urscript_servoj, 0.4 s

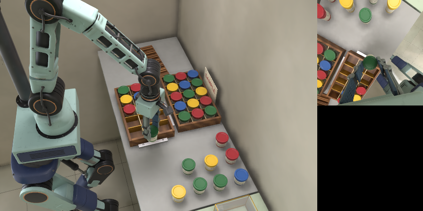R joints 6 8 -6 131 1 41 25, 365 -74 122, 1 0 -100, -63 -78 0, 48. Torso joints 316. Base. Camera 255 -836 1130, 12 65 -75, 98 -18 0
servoj([0.1102, 0.1416, -0.1114, 2.2785, 0.0214, 0.7155, 0.4422])
rq_move(167)
set_torso([0.316])
set_base([0.000, 0.000, 0.0000])

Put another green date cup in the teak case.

servoj([-0.0704, 0.1154, -0.0026, 2.3164, 0.0091, 0.7045, 0.7389])
rq_move(176)
